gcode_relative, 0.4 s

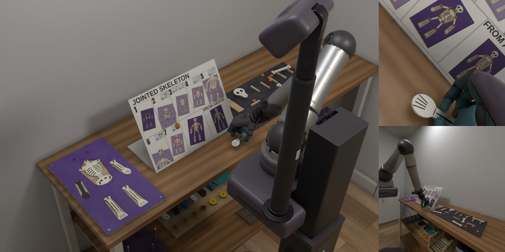R 388 -153 25, -1 0 -100, 96 29 0, 2, tips 18 33 107, 18 57 108, 7 43 69, -9 40 61, -21 39 55. Base. Camera -570 926 1364, 57 -49 -66, -65 -76 0

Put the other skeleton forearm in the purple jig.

G91 G1 X-2.0 Y67.4 Z48.0 A-0.1 B-0.1 C7.9 S0.2
M100 (thumb) -0.3 1.7 -0.5
M100 (middle) 0.1 0.1 -3.7
M100 (ring) 0.1 -0.1 -3.1
M100 (little) -0.6 -0.2 -2.1
